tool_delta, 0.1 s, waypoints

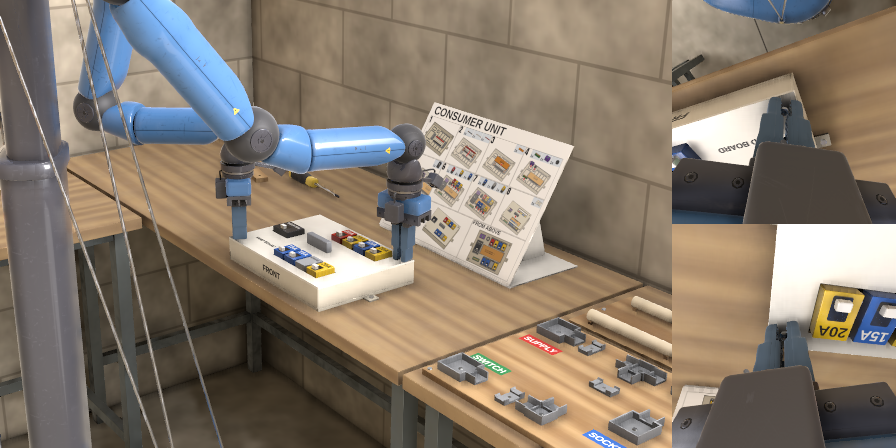R 133 788 1942, 0 100 0, -81 0 59, 8. L -196 788 2059, 0 100 0, -11 0 99, 8. Base. Camera 850, 0 35 94, 100 0 0

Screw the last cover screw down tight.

R500501500500500498510 L501499500500500498510 B500500500
